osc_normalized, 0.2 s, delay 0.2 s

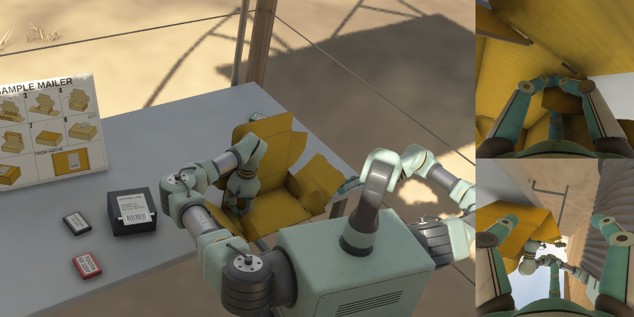R 457 -306 78, 6 83 -55, -96 20 20, 123, tips 0 -70 147, 60 35 147, -61 35 146. L 545 -2 17, 3 0 -100, 22 98 0, 0, tips 0 6 145, 4 -2 145, -10 -2 145. Base. Camera -678 631 1291, 71 -35 -62, -35 -93 12

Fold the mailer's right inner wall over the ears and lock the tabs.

[-0.057, 0.129, 0.052, 0.078, -0.218, -0.085, -0.74, 0.000, 0.000, 0.000, 0.000, 0.000, 0.000, 0.000, 0.000, 0.000, 0.002, 0.001, -0.002, 0.000, 0.000, 0.000, 0.71, 0.000, 0.000, 0.000, 0.000, 0.000, 0.000, 0.000, 0.000, 0.000, 0.000, 0.000, 0.000]
